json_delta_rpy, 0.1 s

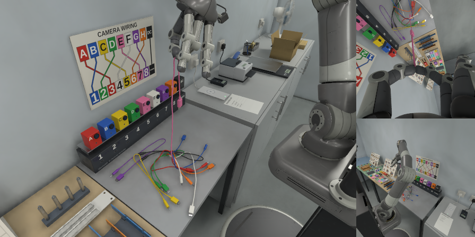R 410 361 1353, 6 43 -90, -95 30 8, 0, tips 0 -12 159, 30 108 170, 0 8 161, -30 94 177. Base. Camera 1 725 1558, 59 -54 -60, -67 -75 1

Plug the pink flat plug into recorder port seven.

{"arm": {"position": {"x": 0.2, "y": -14.5, "z": 1.7}}}
